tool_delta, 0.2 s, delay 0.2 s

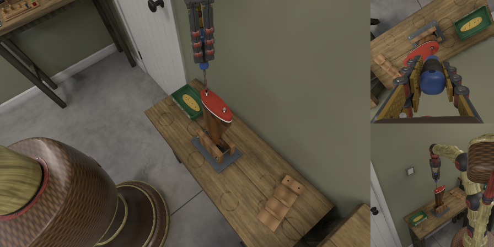R -4 311 381, 1 100 0, -15 0 99, 30. Base. Camera 813, -12 86 51, 99 13 0

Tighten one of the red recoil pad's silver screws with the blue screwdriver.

R499502507500500603470 B500500500
